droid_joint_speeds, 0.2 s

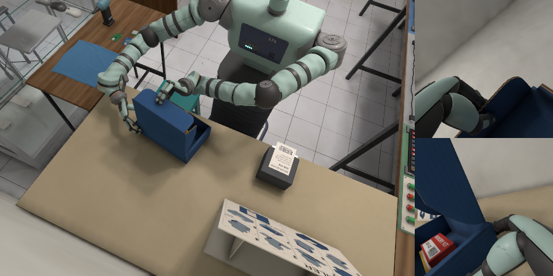R joints 36 54 -17 72 146 -75 16, 549 -270 44, -27 87 -41, 96 30 1, 81, tips 12 -11 103, 18 89 104, 3 89 105. L joints 102 1 -96 77 20 -129 156, 545 -185 224, 99 -8 -11, -11 1 -99, 0, tips 12 -32 104, 17 -44 106, 3 -44 104. Torso joints 206. Base. Camera 928 129 905, -45 -15 -88, -47 88 9

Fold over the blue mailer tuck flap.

[-0.01, 0.00, 0.00, 0.01, 0.00, 0.00, 0.00, 0.00, 0.000, 0.000, 0.000, 0.000, 0.000, 0.000, 0.000, 0.000, 0.000, 0.00, 0.02, 0.03, 0.02, -0.02, 0.01, -0.03, 0.98, -0.001, 0.006, 0.001, -0.001, -0.006, 0.000, -0.001, -0.012, 0.002, 0.001, 0.000, 0.000, 0.00]
